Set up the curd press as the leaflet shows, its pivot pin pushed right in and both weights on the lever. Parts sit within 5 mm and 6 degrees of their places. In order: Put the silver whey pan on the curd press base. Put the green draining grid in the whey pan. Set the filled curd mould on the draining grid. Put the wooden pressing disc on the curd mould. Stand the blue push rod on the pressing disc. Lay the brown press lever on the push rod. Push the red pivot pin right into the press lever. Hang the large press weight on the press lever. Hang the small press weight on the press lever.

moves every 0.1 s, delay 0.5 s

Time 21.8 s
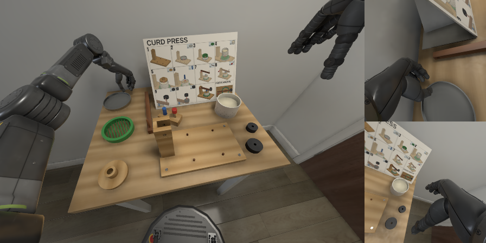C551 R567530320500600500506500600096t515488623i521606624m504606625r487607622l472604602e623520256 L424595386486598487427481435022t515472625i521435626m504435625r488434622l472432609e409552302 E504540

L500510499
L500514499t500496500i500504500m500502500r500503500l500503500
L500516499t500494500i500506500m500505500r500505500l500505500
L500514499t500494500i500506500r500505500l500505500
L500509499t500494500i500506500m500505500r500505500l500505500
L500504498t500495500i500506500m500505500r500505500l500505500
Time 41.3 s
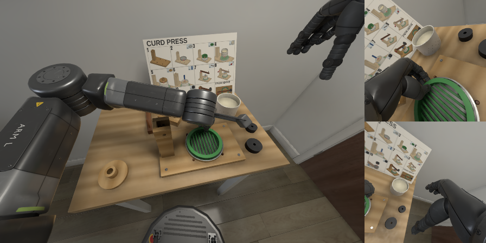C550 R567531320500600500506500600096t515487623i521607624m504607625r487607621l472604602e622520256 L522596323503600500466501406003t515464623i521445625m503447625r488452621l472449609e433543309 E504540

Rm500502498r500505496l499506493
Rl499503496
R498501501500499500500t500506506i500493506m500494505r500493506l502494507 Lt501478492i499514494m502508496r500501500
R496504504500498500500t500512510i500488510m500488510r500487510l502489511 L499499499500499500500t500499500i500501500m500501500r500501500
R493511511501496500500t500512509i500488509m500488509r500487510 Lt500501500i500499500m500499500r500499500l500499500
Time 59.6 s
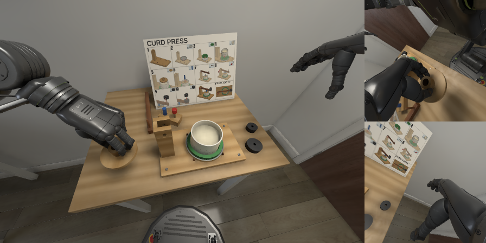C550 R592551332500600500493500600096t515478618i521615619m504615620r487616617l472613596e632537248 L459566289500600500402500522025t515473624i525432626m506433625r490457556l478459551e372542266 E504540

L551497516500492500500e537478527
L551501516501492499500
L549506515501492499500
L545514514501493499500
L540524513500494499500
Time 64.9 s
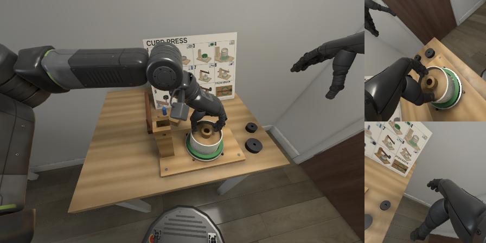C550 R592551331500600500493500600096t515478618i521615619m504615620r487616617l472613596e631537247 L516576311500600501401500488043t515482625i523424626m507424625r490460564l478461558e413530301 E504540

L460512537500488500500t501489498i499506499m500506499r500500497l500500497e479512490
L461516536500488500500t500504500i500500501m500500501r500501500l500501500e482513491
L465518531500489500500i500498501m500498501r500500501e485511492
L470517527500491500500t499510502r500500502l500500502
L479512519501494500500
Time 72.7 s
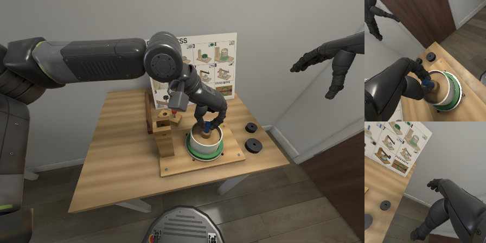C550 R592551332500600500493500600096t515478618i521615619m504615620r487616617l472613596e631537247 L518573309502600498400502490010t515466624i524442625m507440625r490457556l478458551e415528301 E504540

Lt500503500i500497500m500497500
L499497499t500508500i500491500m500492500r500501504l500501503
L499494499t500508500i500490500m500491500
L498488500r500502507l501502506
L496482501l500501503
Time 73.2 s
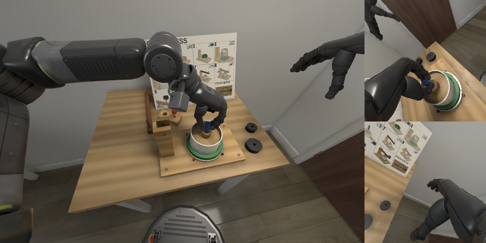C550 R592551332500600500493500600096t515478618i521615619m504615620r487616617l472613596e631537248 L518573309502600498401502489015t515469625i524440626m506438625r490457556l478458551e415528301 E504540

L489480506r500500503
L480483513500499500500r500500502l500500502
L469490521500498500500r500500502
L460500527500497501500e472510490
L455508530500497501500r500500502l501500502e471514489
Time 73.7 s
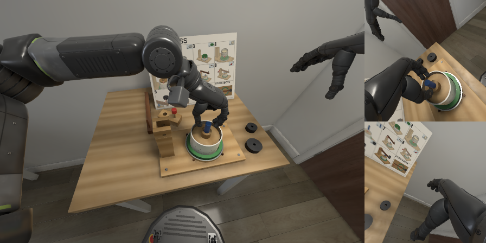C550 R592551332500600500493500600096t515478618i521615619m504615620r487616617l472613596e631537247 L517569309502600498401502489033t515477625i524429626m506429625r490459562l478460556e414526300 E504540

L454513531501497501500e471516488
L455517531501497500500e475518489
L456519530500496500500l500501501e477519489
L456521530500496501500e479519489
L456524530501497501500e483516490
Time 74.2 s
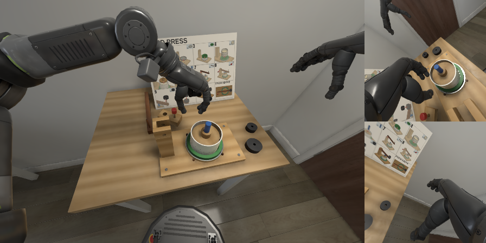C550 R592551332500600500493500600096t515478618i521615619m504615620r487616617l472613596e631536248 L501566320501600498401501486034t515478625i524429626m506429625r490459565l478460558e403530296 E504540

L458526529501497501500
L459527528501497501500
L462528526501497501500
L467526522
L474521517500498500500
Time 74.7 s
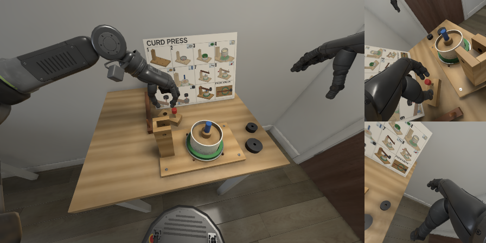C550 R592551331500600500493500600096t515478618i521615619m504615620r487616617l472613596e632537247 L480576335501600499402501480034t515478625i524429626m506429625r490459566l479461560e393538291 E504540

L483513511
L490507506
hold
hold
hold
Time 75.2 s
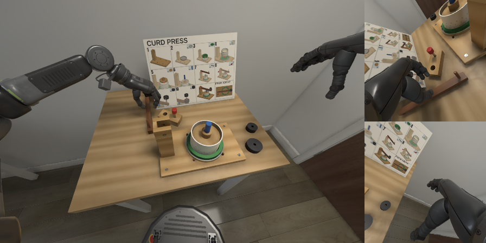C550 R592551331500600500493500600096t515478618i521615619m504615620r487616617l472613596e632537247 L460591349500600500403500476034t515478625i524429626m506429625r490459566l479461560e387548286 E504540

hold
hold
L501498499
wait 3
L500502499
L500506499501500500500
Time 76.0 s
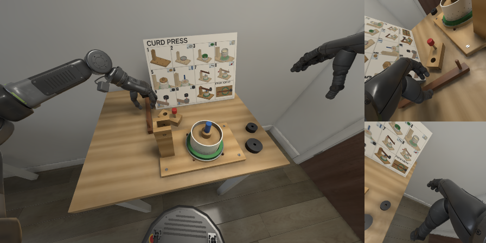C550 R592551331500600500493500600096t515478618i521615619m504615620r487616617l472613596e632537247 L457593351500600500403500475034t515478625i524429626m506429625r490459566l479461560e387549286 E504540

L499513499e499502499
L499518499t500496500i500504500m500503500
L499519499t500494500i500506500m500505500
L500517500t500494500i500506500m500505500
L499511500t500495500i500506500m500505500
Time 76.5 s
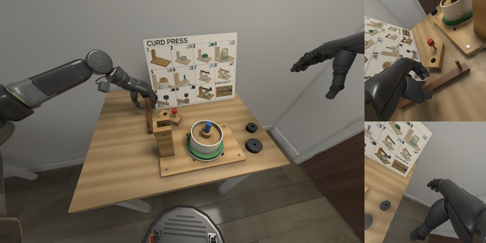C550 R592551331500600500493500600096t515478618i521615619m504615620r487616617l472613596e632537247 L458594351500600500403500475034t515478625i524429626m506429625r490459566l479461560e387549286 E504540

L500506499t500495500i500506500m500505500
Lt500495500i500506500m500505500
Lt500499500i500501500m500505500
L499499499t500498499i499503499m500501500
Lt501489497i499506498m500503498r500500499l500500499
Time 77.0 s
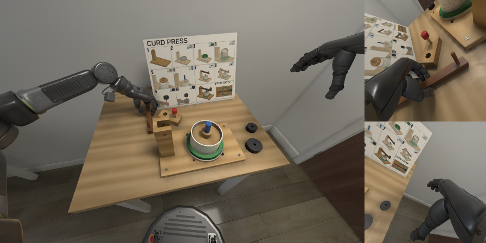C550 R592551332500600500493500600096t515478618i521615619m504615620r487616617l472613596e632537247 L457603351500600500403500475022t515471625i524435626m506434625r490459566l479461560e386552286 E504540

Lt502480494i498510497m500507497r500500497l501500497
Lt503474491i498513496m500510495
Lt503476491r500500497l501499497
L500497499i498513495m499510495r500500497l501500497
L500494499
L500487499m499511495r500500497l500500498
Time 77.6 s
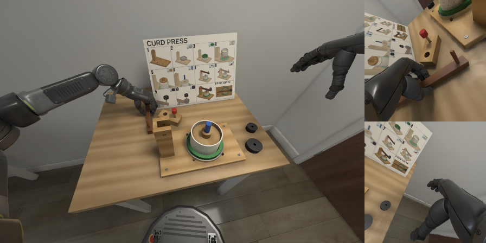C550 R592551332500600500493500600096t515478618i521615619m504615620r487616617l472613596e632537247 L457604351500600500403500475016t515470625i524439626m506438625r490459566l479461559e386553286 E504540

L500477498
L500465497r499500497l500500498
L500456496e500481499
L500451496r500499497l500499498e501478499
L500449496e503479500
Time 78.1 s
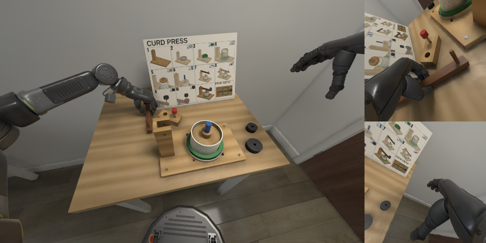C550 R592551331500600500493500600096t515478618i521615619m504615620r487616617l472613596e632537247 L457602351500600500403500475015t515468624i524439626m506438625r491460561l479461555e386552286 E504540

L500448496e504480500
L500448495
L500448495r499499499l500499499
L501448496
L501451496e510478503
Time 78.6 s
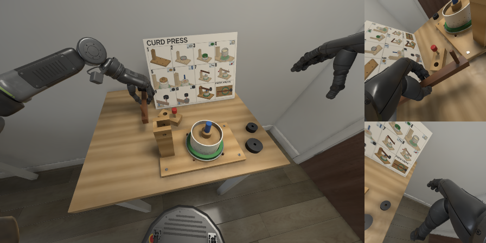C550 R592551331500600500493500600096t515478618i521615619m504615620r487616617l472613596e632536247 L457580349500600501403500475015t515468624i524439626m506438625r490459557l479460552e386543286 E504540

L501455496e511478502
L500465496
L499477497
L499487498
hold
